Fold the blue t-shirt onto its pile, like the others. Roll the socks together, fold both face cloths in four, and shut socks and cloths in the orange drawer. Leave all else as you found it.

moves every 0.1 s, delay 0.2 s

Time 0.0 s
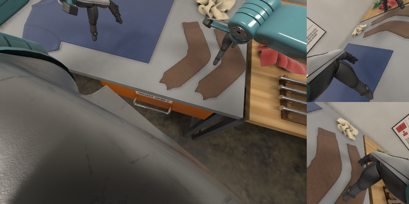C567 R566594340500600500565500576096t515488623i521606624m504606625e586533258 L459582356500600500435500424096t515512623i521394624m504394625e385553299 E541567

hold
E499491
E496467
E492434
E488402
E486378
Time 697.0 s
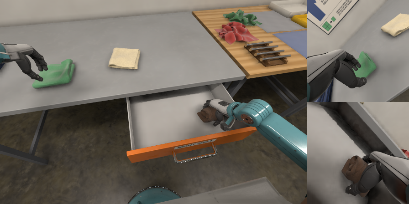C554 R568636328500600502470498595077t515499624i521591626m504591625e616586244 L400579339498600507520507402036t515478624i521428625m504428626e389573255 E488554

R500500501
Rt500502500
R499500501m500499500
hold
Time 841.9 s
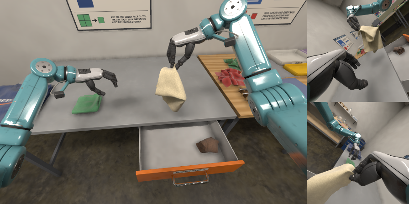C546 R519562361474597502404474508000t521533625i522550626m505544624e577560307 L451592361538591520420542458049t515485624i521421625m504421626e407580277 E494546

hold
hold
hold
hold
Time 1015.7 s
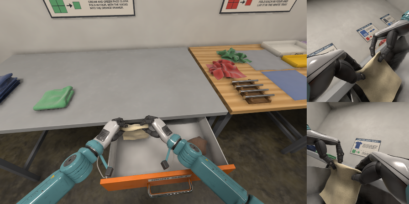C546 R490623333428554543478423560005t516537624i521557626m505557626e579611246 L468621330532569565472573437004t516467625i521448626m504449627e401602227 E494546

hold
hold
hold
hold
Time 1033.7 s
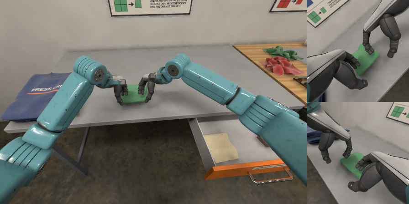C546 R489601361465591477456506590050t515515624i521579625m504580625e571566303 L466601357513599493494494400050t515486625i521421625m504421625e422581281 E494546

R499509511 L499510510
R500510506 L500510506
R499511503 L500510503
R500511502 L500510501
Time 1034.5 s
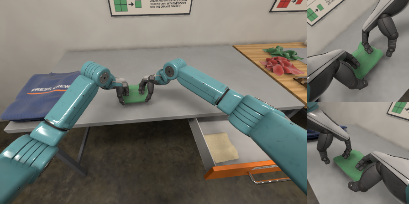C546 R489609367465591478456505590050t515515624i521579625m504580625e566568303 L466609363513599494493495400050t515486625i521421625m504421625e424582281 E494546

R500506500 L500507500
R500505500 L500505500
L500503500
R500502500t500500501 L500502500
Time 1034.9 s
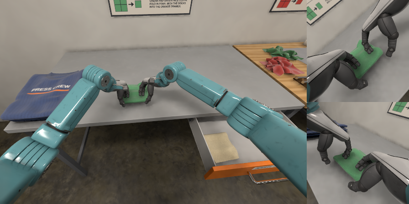C546 R489612367465591478456505590050t515515624i521579625m504579625e566569303 L466612363513599494493495400050t515486625i521421625m504421625e424583280 E494546

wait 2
Rm500500501
hold
R500501496m500501501 L500501496
R500501492 L501501492i501499501
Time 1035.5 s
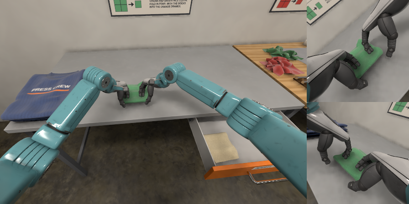C546 R489612367465591478456505590049t515515625i521579625m504579625e566569303 L466613363513599494493495400050t515486625i521421625m504421625e424583280 E494546

R501501488 L501501488
R502501485 L501501486
R502501483 L502501485
R502501483m500499500e513502497 L502501484
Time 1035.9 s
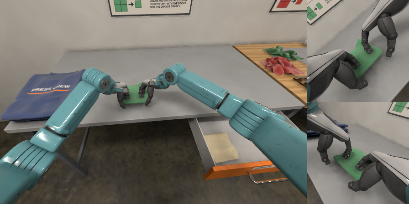C546 R489612364465591479457505590050t515515625i521579625m504580626e570571302 L466613359513599495493495400051t515486625i522420626m504420625e422586277 E494546

R502502483 L502501484i500501499
R502501483 L502501484
R502501483500499500500m500498500 L502501484i499501499
R502501483 L501501484500500500500
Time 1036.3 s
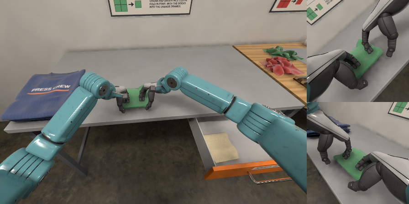C546 R490612358465591479457504590050t515515625i521579625m504580626e574572300 L467613354513599495493496400051t515486625i522420626m504420625e420588275 E494546

R501502483 L501501484
R501501483500500500500 L502501484500500500500
R502501484501500501500m499499499 L502501485501500500500
R503502484503500502500 L501502485503500499500
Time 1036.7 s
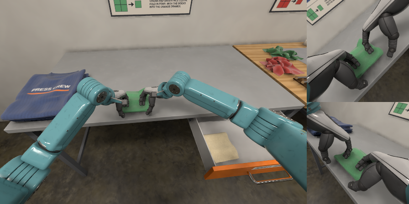C546 R490612350465591479456504590050t515515625i521579625m504579626e580575298 L467613346513599495493496400050t515486625i521421625m504420625e418592270 E494546

R502504483506500503500 L501503483507500499500i500500501m501501500
R502505482509500505500m500499500 L501504482511500499500
R502505483511500506500 L501505484513500499500e487512474
R502505486512500506500 L502505487513500499500m500502500
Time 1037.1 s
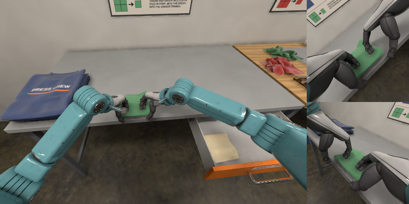C546 R491613344463591484456498590050t515515625i521579625m504579625e584578294 L468613340514599501493502400050t515486625i521421625m504420625e415595265 E494546

R502505490512500506500 L502506490513500499500
R501505492512500506500m500499501 L501506492513500499500i501500500m499502500
R501505494512500506500 L500505494513500499500
R501506495512500506500 L500505495513500499500
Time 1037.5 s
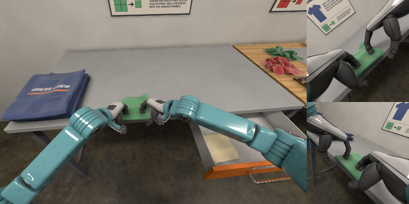C546 R492615338454589502458476587050t515515625i521579625m504580625e591586284 L469615335515596522494524403050t515486625i521421626m505420625e410601251 E494546

R501506496512500506500 L501506496513500499500i500500499
R500506497512500506500m501498500 L501506497513500499500
R500506498512500506500 L500506497514500499500
R500506498512500506500m501497499 L500506498514500499500i500501500
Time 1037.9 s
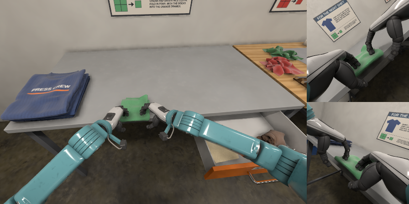C546 R492616337446583517460458581050t515515625i521579625m504580626e593593275 L469617334517590540494542409050t515486625i522420625m504420625e409604241 E494546

R500506498512500506500m500497499 L500506499514500499500
R500506499512500506500 L500505500513500499500
R499506500512500506500 L500505500513500499500
R499506501512500505500 L500505500513500499500
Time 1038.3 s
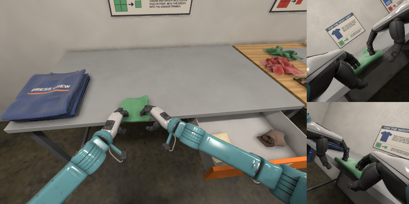C546 R492618336440575529464443574050t515515625i521579625m505579625e592599268 L469618333518581556495557418050t515486625i521420625m504421625e411607233 E494546

R500505501509500504500 L500505500511500500500i499501500
R500504501506500503500 L501504501508500500500e512505488
R500503501504501502500m499499500 Le506502495
Lm501501500
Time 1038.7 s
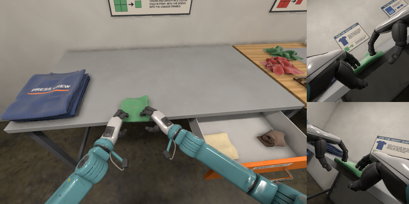C546 R491619337434564540469429563049t515515625i521579625m504579625e586606257 L469619334518569570495572430050t515486625i521421625m504421625e418611223 E494546

L500501500
hold
Rm500500501
R501501499500500500500 L500501499501500500500i501500501
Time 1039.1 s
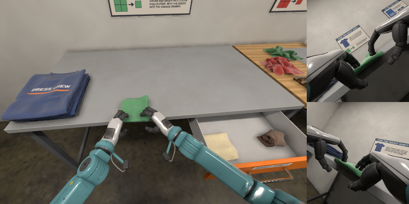C546 R491620337434562543470426561049t515515625i521579625m504579625e585607255 L469620334519568571495573432050t515486625i521421625m505421625e419611223 E494546

R501501497501500500500 L500502497502500500500
R500502495502500501500 L501502495502500500500
R500503495502500501500 L501502494502500500500i500501500
R500503495502500501500 L500502495502500500500m499501499
R500502495502500501500m500497499 L500503496502500499500
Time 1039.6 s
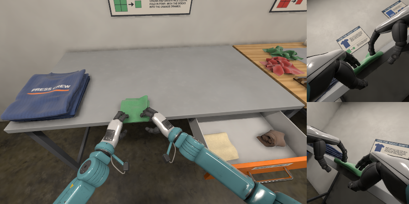C546 R492620335433560544471425559050t515515625i521579625m504581626e584608252 L469620333519566573495575434050t515486625i521420626m505420626e421611219 E494546

R500502497 L500502497i500501499
R500501498m501496499 L501501498501500500500
R498499499500500500500 L502497500i500501499
R497496500501500501500 L502495502502500500500
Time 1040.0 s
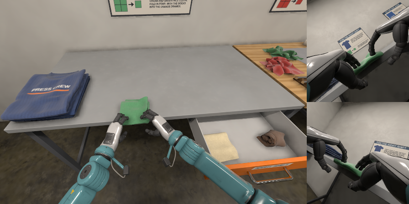C546 R492620334433559545472423557050t515515625i521579625m504581626e584609250 L469621331519564575496577436050t515486625i521421625m504420625e424612216 E494546

R497495503502500501500m500497499 L501494505
R498496507502500501500 L500496508502500500500m500501501
R498497511502500501500 L499497511503500500500m500500501
R499498512502500501500 L499498511i500499501
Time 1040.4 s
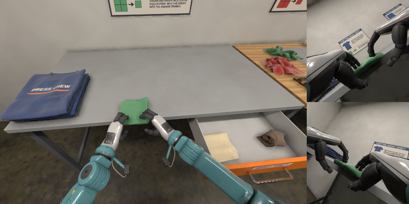C546 R491619334432557546472422556049t515515625i521579625m505578625e582609250 L470619332519562576496578437049t515486625i521421625m504421625e425612217 E494546

R500499508m499501501 L500499507m500499500
Rm500502501 L500500503
Rm500502501 L500500500501500500500
L500500500
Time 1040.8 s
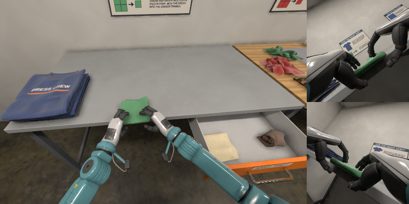C546 R490618338432555548473420554049t515515625i521579625m504578625e581609252 L470618336519560578496579439050t515486625i521420626m504421625e427613219 E494546

hold
hold
hold
hold
